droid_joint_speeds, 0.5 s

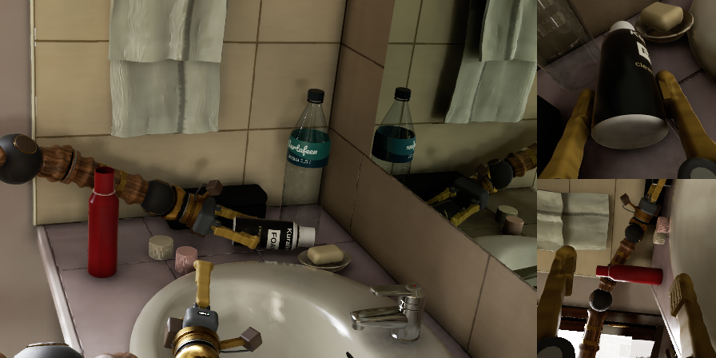R joints 97 6 50 66 65 -48 141, 567 141 114, 9 99 5, -17 7 -98, 98. L joints 88 49 57 43 -138 17 -118, 731 524 34, 94 -11 -31, -14 -99 -9, 60. Torso joints 303. Camera 403 -939 790, 22 90 -39, 98 -19 10

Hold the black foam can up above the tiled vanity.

[0.00, 0.00, 0.00, 0.00, 0.00, 0.00, 0.00, 0.02, 0.19, 0.11, -0.09, 0.22, -0.05, -0.09, 0.04, 0.49, 0.000]
